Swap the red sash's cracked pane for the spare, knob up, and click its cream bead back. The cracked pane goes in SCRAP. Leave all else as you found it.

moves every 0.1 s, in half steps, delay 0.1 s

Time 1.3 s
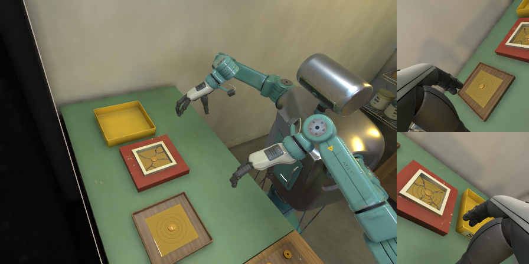C543 R520655442500600500403500475096t515488623i521606624m504606625e553634516 L560634351500600500597500525096t515512623i521394624m504394625e618608295

hold
B505501503
B518505511
B533509520
B542512525
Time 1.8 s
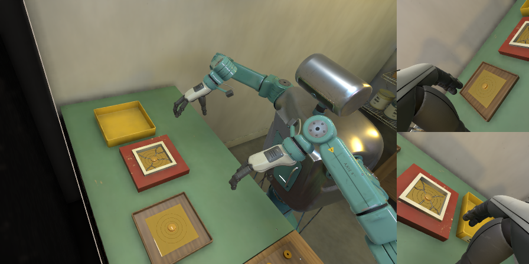C543 R515655437500600500404500473096t515488623i521606624m504606625e549634513 L558634347500600500596500527096t515512623i521394624m504394625e617608293

B542512525
B533509519
B516504510
hold
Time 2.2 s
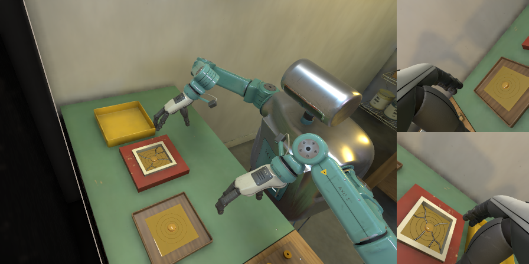C543 R500655418500600500406500466096t515488623i521606624m504606625e528634496 L548635330500600500594500534096t515512623i521394624m504394625e611609282

hold
hold
hold
hold
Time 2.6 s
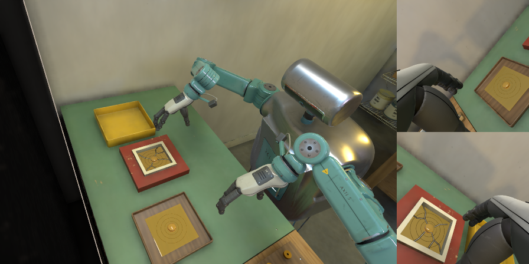C543 R500655419500600500406500466096t515488623i521606624m504606625e527634495 L549634331500600500594500534096t515512623i521394624m504394625e611608281

hold
hold
hold
hold
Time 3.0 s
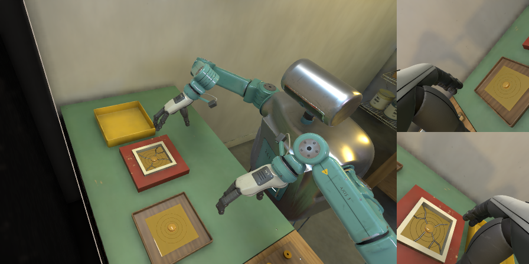C543 R500655419500600500406500466096t515488623i521606624m504606625e527634495 L549634331500600500594500534096t515512623i521394624m504394625e611608281

Li499500500m500513500
Li497500500m500539491
Li495500500m501556468
Li495500500m502546454
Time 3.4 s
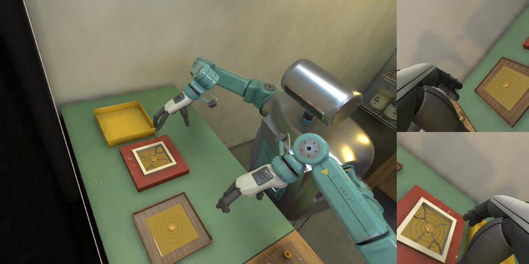C543 R500655419500600500406500466096t515488623i521606624m504606625e527634495 L549634331500600500594500534083t515512623i518395624m504434615e611608281

Lm502523460
hold
hold
hold
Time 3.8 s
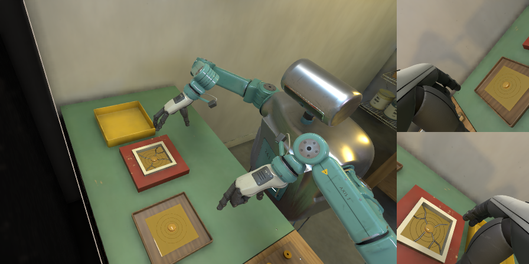C543 R500655419500600500406500466096t515488623i521606624m504606625e527634495 L549634331500600500594500534072t515512623i515395624m506456576e611608281

Lm500500499
Ri499500500m500491500
Ri497500500m500470494
Ri495500500m501447474
Ri495500500m502449453
Rm502470457
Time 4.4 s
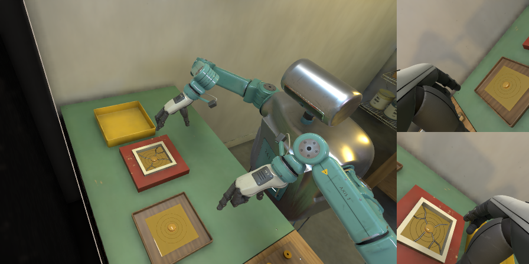C543 R500655419500600500406500466086t515488623i518605624m505574618e527634495 L549634331500600500594500534072t515512623i515395624m506456574e611608281

Rm501491475
hold
Rm500500498
hold
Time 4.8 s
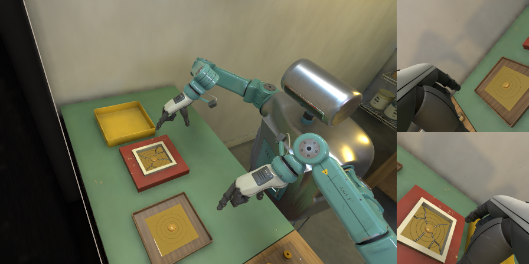C543 R500655419500600500406500466072t515488623i515605624m506544575e527634495 L549634331500600500594500534072t515512623i515395624m506456574e611608281

Lt500498501i500508502
R507508495500506500500 L491506509500506500500t500493502i500513502
R514518488500512500500 L481514521500514500500t500488501i500516497
R527534476500520500500 L468524535500522500500t500488501i500512494
R536544469500528500500e483492462 L458530546500528500500t500490500i500510487
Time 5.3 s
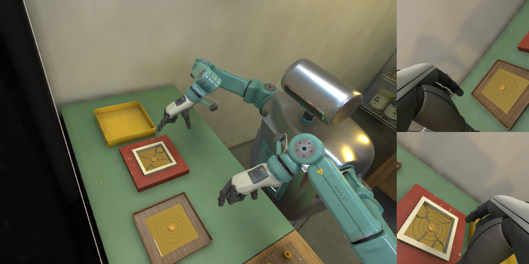C543 R502658417500600500404500472072t515488623i515605624m506544575e526635494 L546636334500600500596500528056t515505625i515411624m506456574e609609281

R543552462500532500500e481478448 L451536553500532500500i501511485
R547556461500536500500e479474438 L449536557500534500500t500498497i501510489
R547556461500536500500e478476430 L447538558500536502500t500495493i501510495
R543552464500534500500e482474428 L447538558500536502500t500490485i501509499
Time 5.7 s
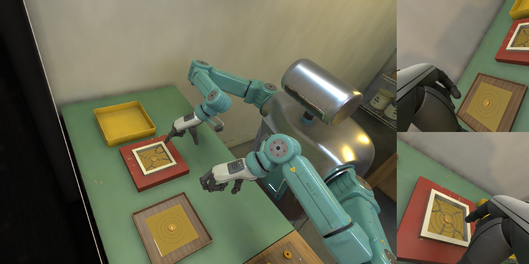C543 R512669410500600500400500495072t515488623i515605624m506544575e522632484 L536643345501600499600499505040t515496624i516425608m506456574e600611285

R534540471500526500500e488476441 L445540558502536500500t501489484i501505500
R524526481500518500500e494478456 L448538560502536500500t501490488i501503500
R513516490500510500500e497486478 L448538560500536502500t501491495i500501500
R503506495 L448538560500538502500t501490498i500501500
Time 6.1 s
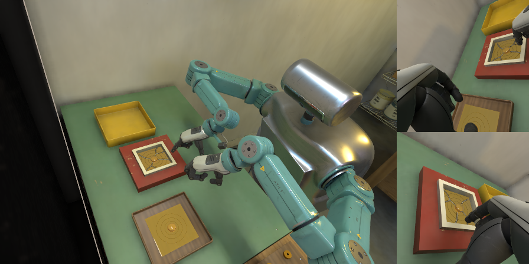C543 R518676404500600501401500512072t515488623i515605624m506544575e520627471 L525651357501600500598499479023t516482607i517432608m506456574e589616290

L448538560500538502500t500496499i501507498m500500499
L447540558502536500500t500503500i500501500m499500500
L445538558502536500500t500499500m500500501
L445538558500536502500t501493498i501504498m500500499e455526553
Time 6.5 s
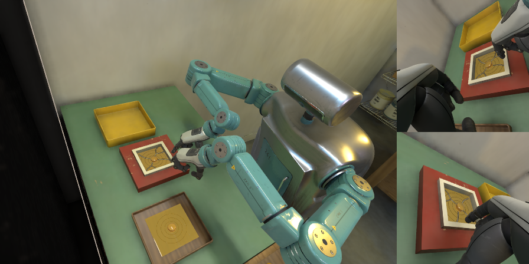C543 R518677404500600501401499513072t515488623i515605624m506544575e520626470 L514659369501600500589499454017t517478607i518435607m506456574e579623299

L448538560500536502500t500499500i499498500m501500500e457526556
L449540557500536502500t500499500e458530562
L449544555500536502500m500500501
L452548551500536502500
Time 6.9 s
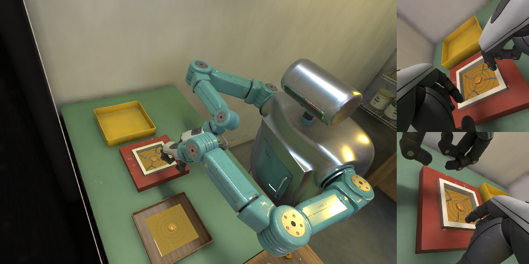C543 R518676404500600500401499513072t515488623i515605624m506544575e520626470 L503667381501600500574499432015t517475606i517433607m507457574e569629310

L460552546500534502500
L465552537500530502500
L474542528500524502500
L482532519500518500500
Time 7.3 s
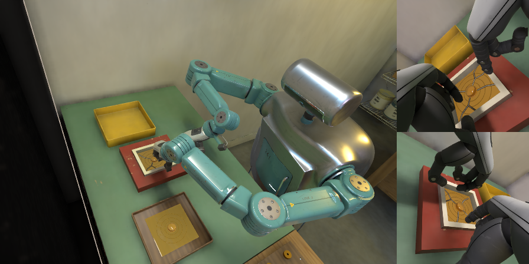C543 R518677404500600500401500513072t515488623i515605624m506544575e520626470 L494679391500600500555500416015t517474606i517432607m506457574e562638327

L491516509
hold
hold
hold
hold
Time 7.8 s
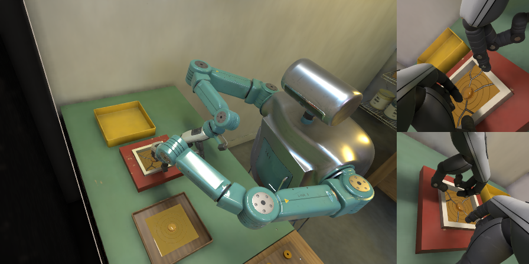C543 R518676404500600500401500513072t515488623i515605624m506544575e520626470 L493681392500600500551500414015t517474606i517432607m506457574e561639330

hold
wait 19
R504504487e500488484 L502512500
R510510470498500498500e500476470 L504524499
R516516451e501470447 L506532497500500502500
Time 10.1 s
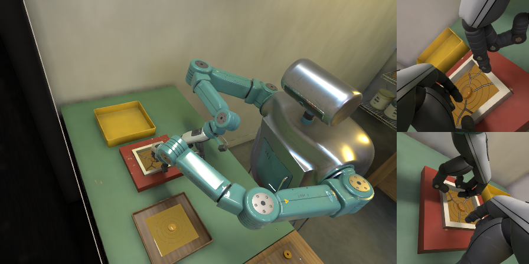C543 R519677401500600500401500513072t515488623i515605624m506544575e520624467 L493683392500600500551500414015t517474606i517432607m506457574e562641329

R518520441e505464431 L504532497
R515524447e507470434 L502528500
R509528462e505490451 L500520500
R502526482 L500510502
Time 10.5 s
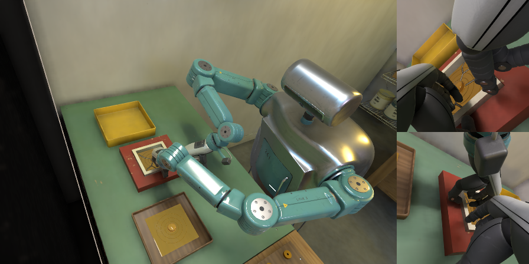C543 R522681392500600500401500513072t515488623i515605624m506544575e521619456 L494688391499600500551500414015t517474606i517432607m506457574e562643328

R497522494
R496512501
L500500500
R500500500
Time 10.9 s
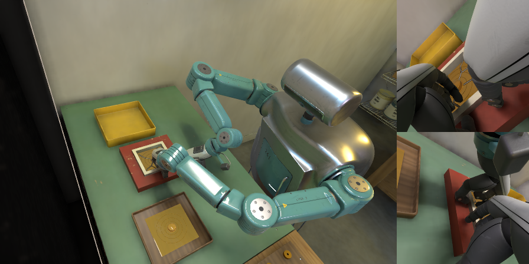C543 R522685390500600499401500513072t515488623i515605624m506544575e521620454 L494689392499600500551500414015t517474606i517432607m506457574e562644328

hold
hold
L500504500
L500506500
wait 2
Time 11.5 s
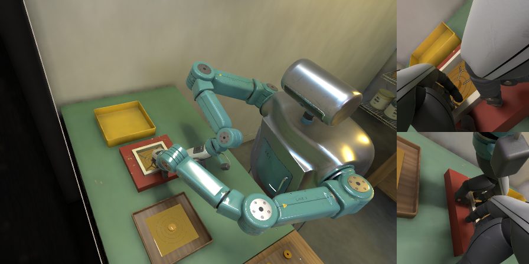C543 R522685390500600499401500513072t515488623i515605624m506544575e521620453 L494690392499600500551500414015t517474606i517432607m506457574e562644328

R500502500
R500508500 Lt501495500i501505500
R500516500
R500518500 L498500500
R500516500 Li500505500
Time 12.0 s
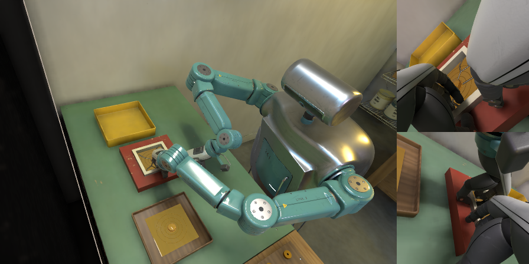C543 R522687390500600499401500513072t515488623i515606623m506544575e521621453 L494690391499600500551500414009t518470606i518436608m506457574e562644328

R500520502 Lt500499500i500505500
R498524502i501499501 Lt500498500i500505500
R498526502i502498501 Lt500497500i501505500
R498526502 Lt500497500i500501500
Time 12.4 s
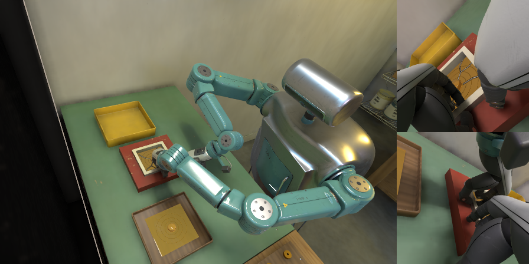C543 R522687390496600499401496513073t515488623i514607623m506544575e521622452 L494690392499600500551501414004t518467606i518441608m506457574e562644329

Ri503497501 Lt500497500i500499500
L498502498t500499500i500501499
Ri503497502 Lt500496497i501507496m500500498
R499524504 Lt501490494i502513493m500500497
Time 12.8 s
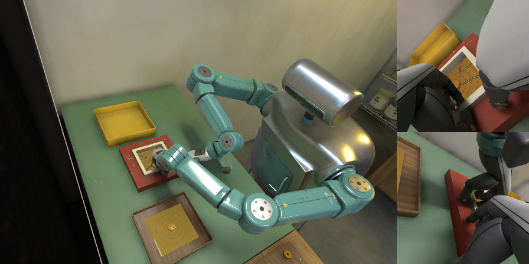C543 R522688390495600499401495513073t515488623i514606623m506544575e521622451 L494690392499600500551500414002t518465606i518441608m506456574e562645328

Ri504497502 Lt502485491i504517490m500500497
Lt502486492m500500497
R496524503i504495502 Lt502485492m500500497
Ri503495502 Lm499506499
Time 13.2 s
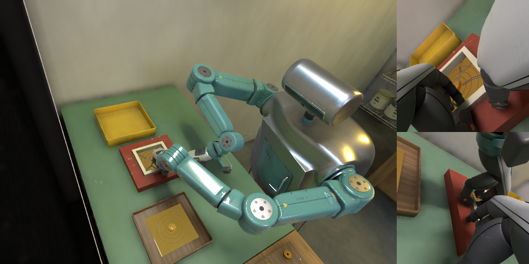C543 R522688390495600499401495513073t515488623i515606623m506544575e521622451 L494690392499600500551501414001t518465606i518442608m506456570e562645329

Lt502485491
hold
Lm500503503
Ri504496502 Lm500503504
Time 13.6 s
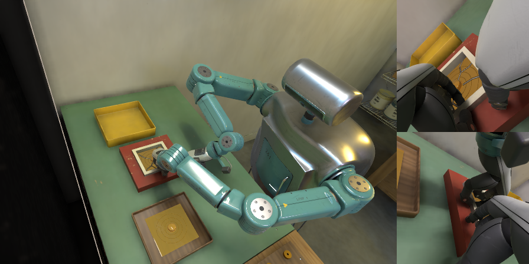C543 R522687390495600499401495513072t515488623i515606624m506544575e521622451 L494690392499600500551501414000t518465606i518442608m506462570e562645328

hold
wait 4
Rt500505501i501493502 L498500498
Rt500511501i500489502 L498496498
Rt500512501i500488502 L498492498
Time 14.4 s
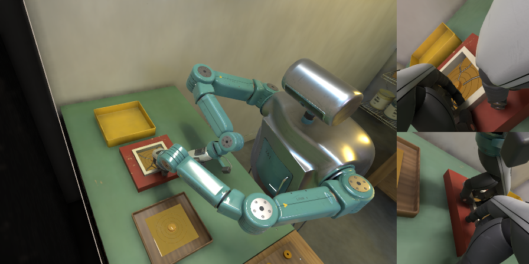C543 R522687390495600499401495513071t515489623i515606623m506544575e521622451 L494690392499600500551501414000t518465606i518442608m506465574e562645328

Rt500511499i501485502 L498486498
Rt500510494i501480496 L498486498
Rt500512487i501479494 L498484498
Rt500511484i501475490 L498480500
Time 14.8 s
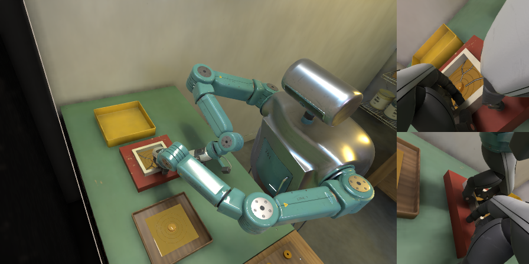C543 R521688390494600499401494513055t515504623i514605621m506544575e521622451 L494687391499600500551500414000t518465606i518442609m506465574e562643328

R508518503t500505491i502474490 L500476500
R510498501t501504494i502482495 L500474500
R504470501t501503497i501494501 L496474499
R497442505499502496500t501502497i501497498 L485476492e496478513
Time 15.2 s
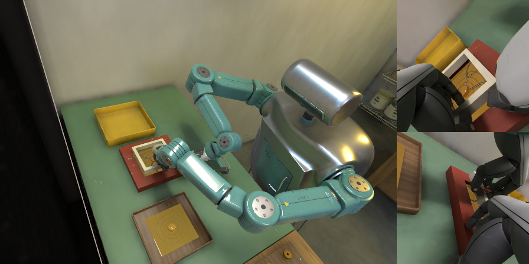C543 R522689390498600500401498512033t516514610i515580609m506544575e520623452 L494683391499600500551500414000t518465606i518442609m506465574e562641328

R493436509500504498500t498501499 L471476482e493470521
R491458507t500499500 L458464459500498500500e495464521
R491486505 L457448439500494500500
R486500504t501500500 L480436426500488500500
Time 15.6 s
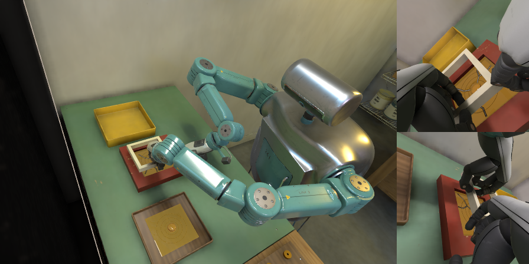C543 R521678392500600499401500514029t515517607i516577607m506544575e521617456 L488677387500600500552500414000t518465606i518442609m506465574e561635331

R485502506500502500500 L505434419500484500500
R481504507 L520432412500484500500
R475506509500502500500 L527434414500482500500
R469506512500502500500 L529434415500482500500
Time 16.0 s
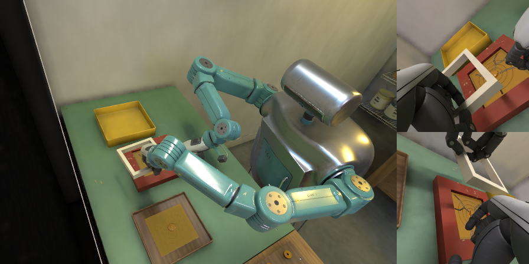C543 R517678393500600499401500515029t516517607i516577607m506544575e521617459 L488661368500600500561500421000t518465606i518442609m506465574e566627318

R466504515500504500500 L529432415500482500500
R462504515500504500500 L529432415500482500500
R458506516500504500500 L529434415500482500500
R454506518500504500500 L527434416500482500500e538466456
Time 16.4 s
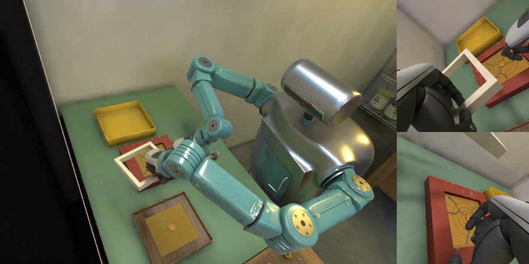C543 R511679396500600499402500517029t516517607i516577607m506544575e521618462 L494649353499600500570501428000t518465606i518442609m506465574e572623308

R450506521500504500500 L527434414500482498500e538464465
R446506521500504500500 L529432415500482498500e538466469
R442508522500506500500 L529434415500482500500e531468474
R442508522500506500500 L527436416500484500500e533470477
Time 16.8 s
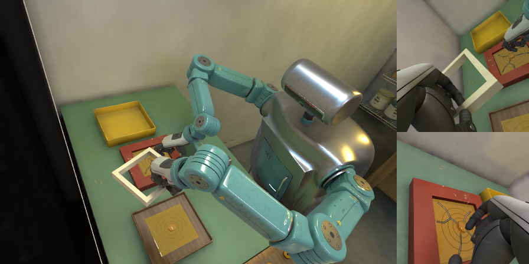C543 R500680400501600500402501520029t516517607i516577607m506544575e521620467 L500635336499600500579500438000t518465606i518442609m506465574e580616300

R444506522500506502500 L525436420500484500500
R450508519 L521450434500486498500
R460504516500504500500 L516462453500490500500
R479504511 L509480477
